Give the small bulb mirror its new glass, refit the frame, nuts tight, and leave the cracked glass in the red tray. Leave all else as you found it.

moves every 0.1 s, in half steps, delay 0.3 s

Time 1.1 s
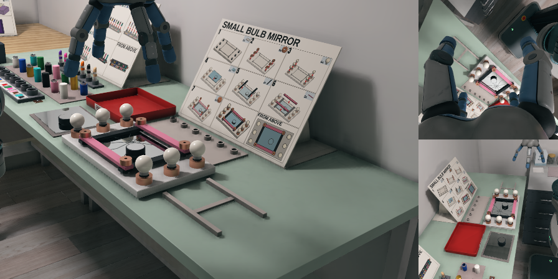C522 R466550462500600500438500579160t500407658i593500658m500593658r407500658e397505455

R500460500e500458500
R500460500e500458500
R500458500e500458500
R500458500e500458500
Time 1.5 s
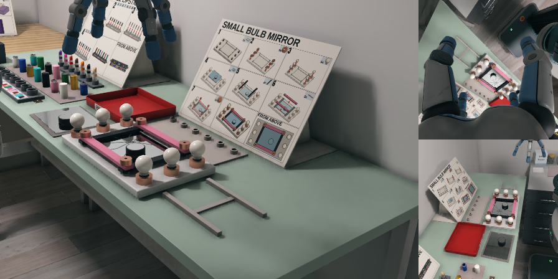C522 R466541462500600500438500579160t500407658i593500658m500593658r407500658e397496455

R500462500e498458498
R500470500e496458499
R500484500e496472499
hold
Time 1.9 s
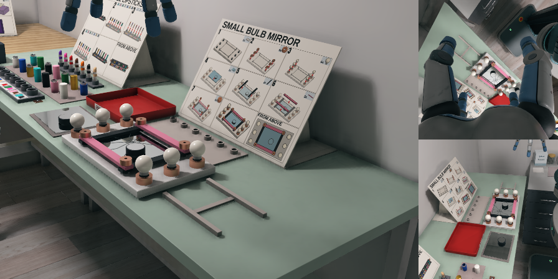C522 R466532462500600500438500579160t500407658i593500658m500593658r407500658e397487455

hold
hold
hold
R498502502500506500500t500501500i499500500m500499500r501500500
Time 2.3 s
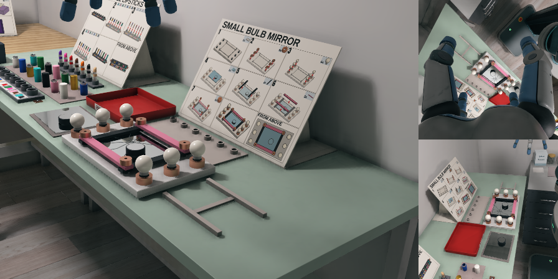C522 R466530462500600500438500579160t500407658i593500658m500593658r407500658e396483455

R500522512500542500500t500512500i488500500m500488500r512500500
R501546522500582500500
R503568534500600500500t500511499i489500499m500489499r511500499
R502582540500602500500t500511499i490500499m500490499r510500499
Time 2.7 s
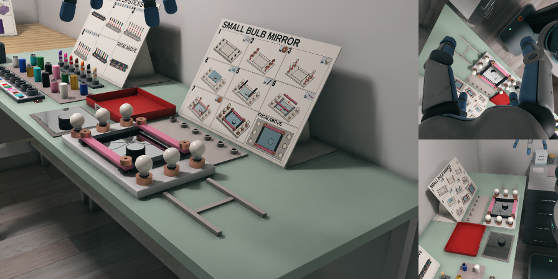C522 R466532463500600500449500586160t500410658i590500658m500590658r410500658e396483456

R500588542500602500500t500512500i489500500m500489500r511500500
R500588542500602500500t500513500i488500500m500488500r512500500
R502588542500602500500t500513500i488500500m500488500r512500500
R502588542500602498500t500512500i488500500m500488500r512500500
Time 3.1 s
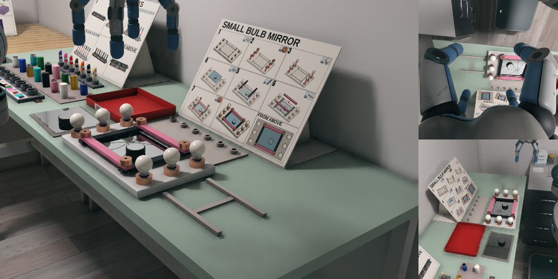C522 R466549471500600500522500598130t500427657i576500657m500576657r424500657e395484461

R500588542500602498500t500512500i488500500m500488500r512500500
R500586542500602500500t500512500i488500500m500488500r512500500e527498531
R501576538502604500500t500512500i488500500m500488500r512500500
R502562530502596498500t500512500i488500500m500488500r512500500
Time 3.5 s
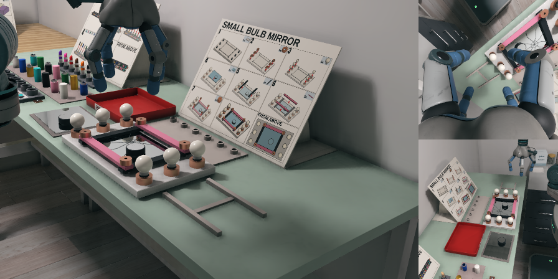C522 R466569480500600499583501555100t500442657i562500658m500562658r438500658e398484469

R500534516500560498500t500512500i488500500m500488500r512500500
R499510506t500512500i488500500m500488500r512500500
Rt500512500i488500500m500488500r512500500
Rt500512500i487500500m500487500r512500500
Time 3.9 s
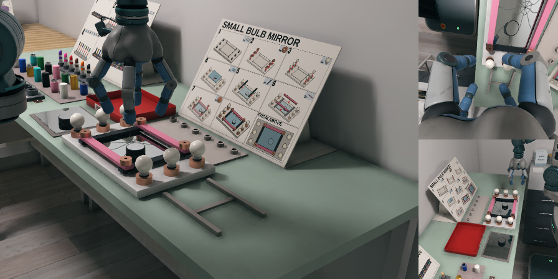C522 R466582487500600500600500494071t500457657i548500658m500548658r452500658e403483475

R500500500t500505500i487500500m500487500r513500500
Rt500505500i493500500m500494500r507500500
Ri494500500m500494500r506500500
Rt500506498i492500497m500492497r507500497
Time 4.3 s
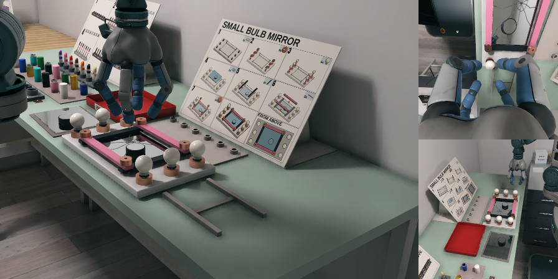C522 R466582487500600500600500493043t500471658i533500658m500533658r467500658e403483475

R498502502500514500500t500507500i493500500m500493500r507500500
R495512505500552500500t500501500i499500500m500499500r501500500
R493522509500588500500i501500501m500501501r500500501
R492524511500602500500t500504500i496500500m500496500r504500500
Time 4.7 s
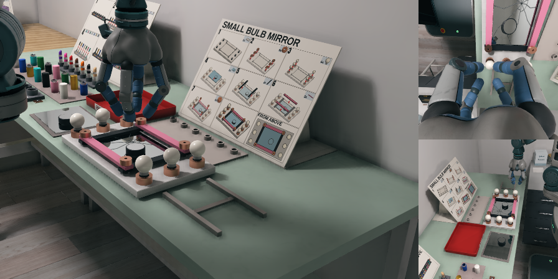C522 R466582487500600500599500489029t500477657i524500656m500525656r475500656e403483475

R489524510500604500500t500504500
R489524510500606498500t500504500
R492526511500606498500t500504500i496500500m500496500r504500500
R492526511500604500500i496500500m500496500r504500500
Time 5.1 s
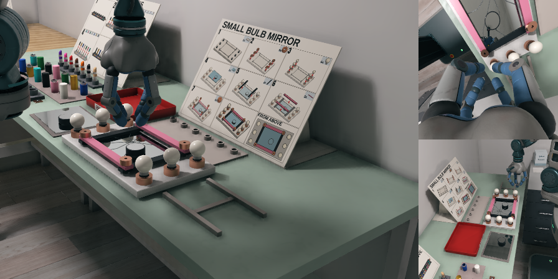C522 R464587489500600500569500428024t500479657i522500657m500522657r478500657e404483481

R491526509500604500500t500501500i499500500m500499500r501500500
R491526509500604500500t500501500i499500500m500499500r501500500
R491526509500604500500i499500500m500499500r501500500e511500521
R493526507500604500500e513502518
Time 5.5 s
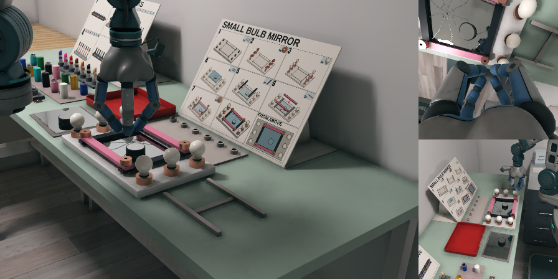C522 R462593491500600500497500400016t500483657i518500657m500518657r482500657e405483488

R495522505498592500500e512502516
R496512503498554500500m500499500r501500500e506500511
hold
R500500500
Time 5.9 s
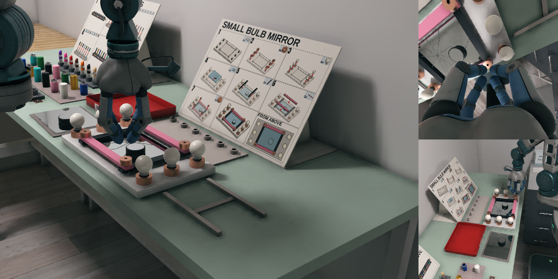C522 R461598492499600500430500428015t500483657i517500657m500517657r482500657e408484492

hold
R500504500500506498500
R502514500500528498500
R502524502500548500500e522504525
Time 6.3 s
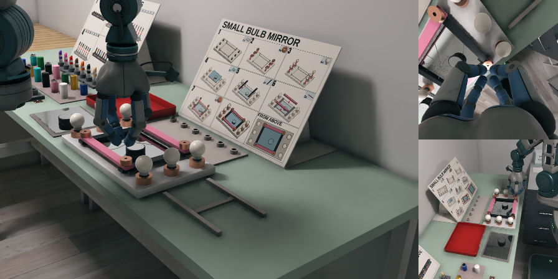C522 R461599492500600500425500434014t500483657i517500657m500517657r483500657e409484493

R502526502500554500500e523508535
R500522502500548500500e516508530
R500510498500528500500
hold
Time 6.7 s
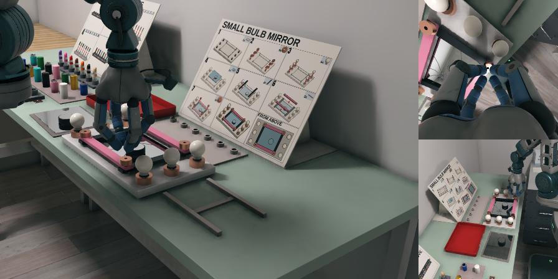C522 R461603493500600500409500459014t500483657i517500657m500517657r483500657e412485497

R500500500
hold
R500502500
R500506500
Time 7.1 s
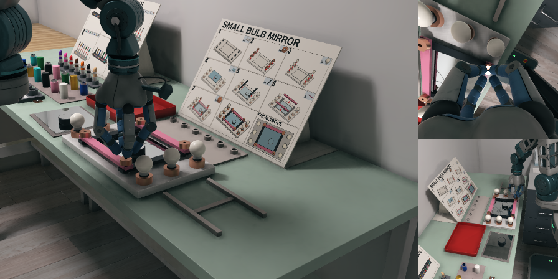C522 R461604492500600500405500470014t500483657i517500657m500517657r483500657e413485499

R500510500
R500510500e507504507
R500510500e507504509
R498512502e507504507
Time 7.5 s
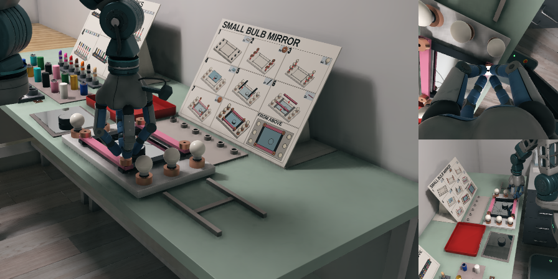C522 R461606492500600500405500470014t500483657i517500657m500517657r483500657e414486498

R500512500e507504503
R500512498e507506503
R500500500
hold
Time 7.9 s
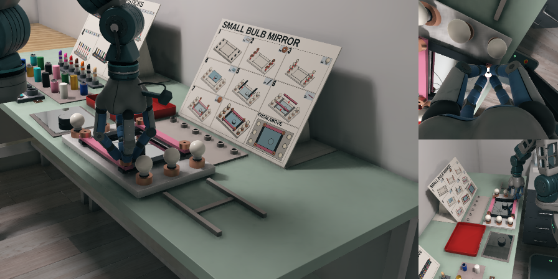C522 R461608493500600500405500470014t500484657i517500657m500517657r483500657e416487500

Ri500500501
hold
Rt500499501
Rm500500501
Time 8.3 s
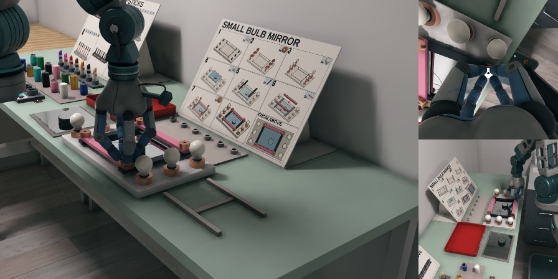C522 R461608493500600500405500470014t500484657i517500657m500517657r483500657e416487500

hold
R500504500
R500508498
R500508498500472500500i501500500
R500508498500426500500
R500508500500396500500
R500508500500386500500t500500499
R500508498500384500500
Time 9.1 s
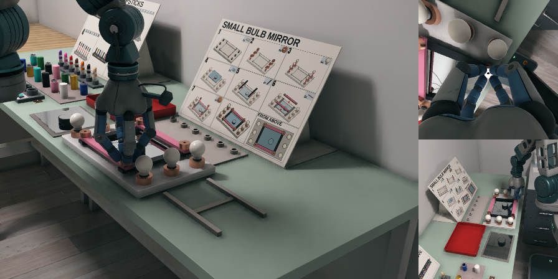C522 R461608492500600500410500456014t500483658i516500657m500517658r483500657e416487500

R500508498500384502500r501500501
R500506500500386502500m500500499e508502499
R500506500500386500500
R500506500500384500500i502500501m500501500e506502501
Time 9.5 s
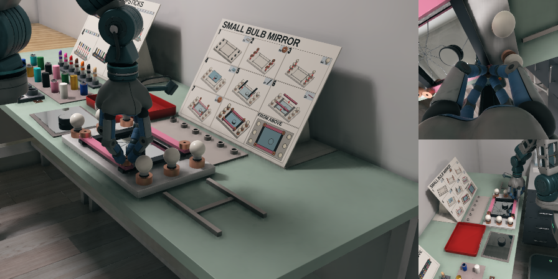C522 R461608492501600500472500404014t500483657i516500657m500516658r483500657e417486498

R500506498500384502500t500500501
R500508500500386502500
R500508500500386500500i501500501e506502497
R500506500500384500500e504502499
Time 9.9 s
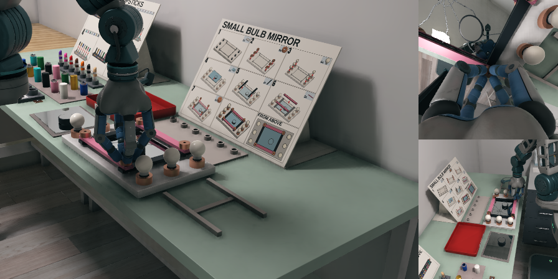C522 R461608492500600500554500416015t500483657i517500657m500517657r484500658e417486498

R500506500500384500500t500501500r499500500
R500508500500384502500e508502497
R500508500500386500500
R500506500500386500500r499500500
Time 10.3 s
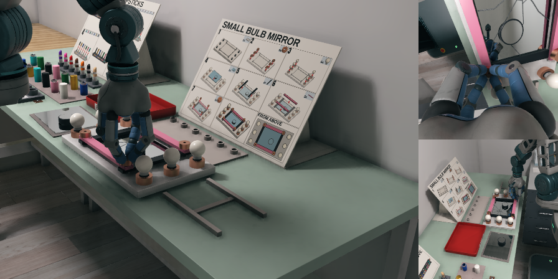C522 R461608492500600500599500484015t500483658i517500658m500517657r484500658e417486497

R500506500500384500500
R500508500500384500500m500500501
R500506500498384500500i500500501
R500506500498386500500
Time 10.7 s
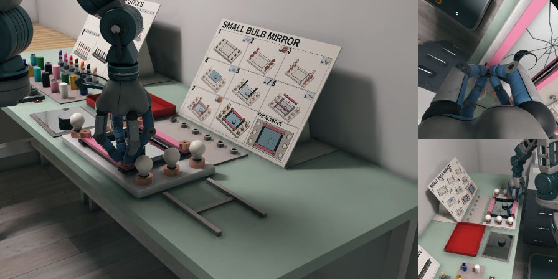C522 R461608492500600500577500563015t500483658i517500658m500517657r483500657e417486495

R500508500500386500500
R500508498500384500500
R500508498500384500500
R500508498500386500500m500499500
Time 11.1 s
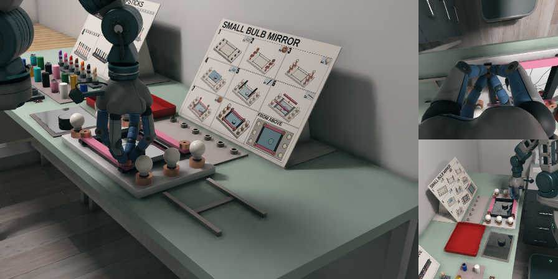C522 R461608492500600500504500600015t500483658i517500658m500517658r483500657e418485492

R500508498500390500500
R500508498500414500500i501500500
R500508500500456500500
Rt500500499m500499499r501500500
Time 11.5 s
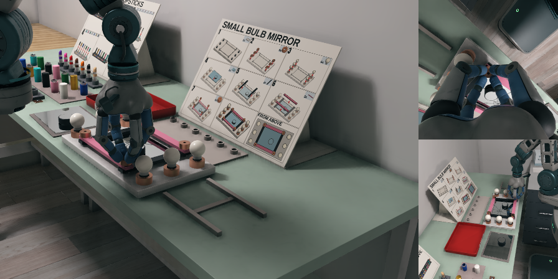C522 R461608492500600500428500569015t500483658i517500658m500517658r483500657e418485487

hold
hold
R500498498
R500492498500508500500
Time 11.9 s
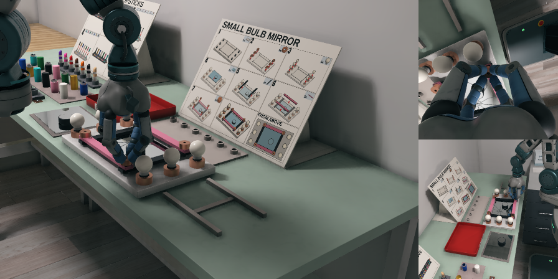C522 R461608492500600500411500546015t500483657i517500658m500517657r483500657e418485486

R500494498500548500500
R500496500500592500500t500500501i499500500
R500498502500614500500
R500500500500618500500
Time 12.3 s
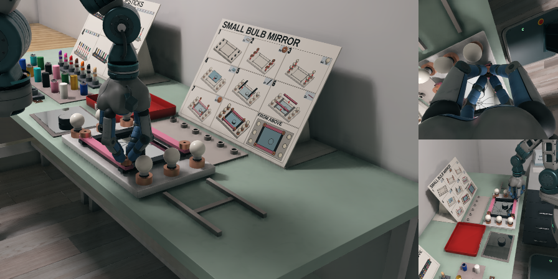C522 R461607492500600500419500558014t500483657i518500658m500516657r484500657e417485487

R500500500500618500500
R500500500500616500500
R500500500500616500500
R500500500500618502500
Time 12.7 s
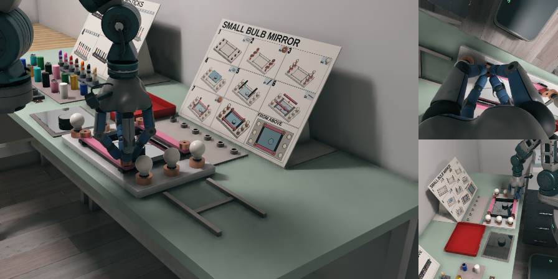C522 R461607492500600500491500600014t500483658i517500658m500516657r484500657e416485491

R500500500500618502500
R500500502500618500500
R500500500500616500500
R500500500500616500500
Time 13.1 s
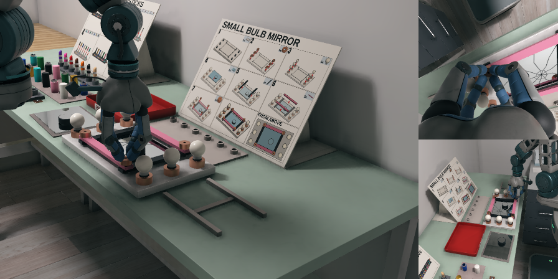C522 R461607492500600500571500570014t500483658i517500658m500516657r484500657e416485494

R500500500500618500500
R500500500500618500500
R500500500500616500500
R500500500500616500500
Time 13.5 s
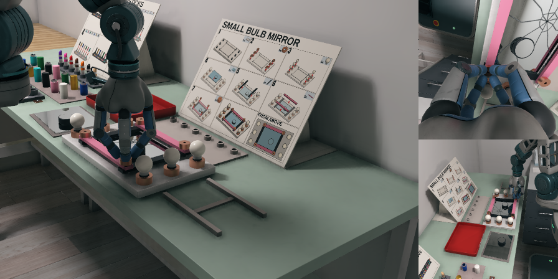C522 R461607492500600500600500491014t500483658i517500658m500516657r484500657e415486497

R500500500500618500500
R500500500500618500500
R500500500500618500500
R500500500500616500500
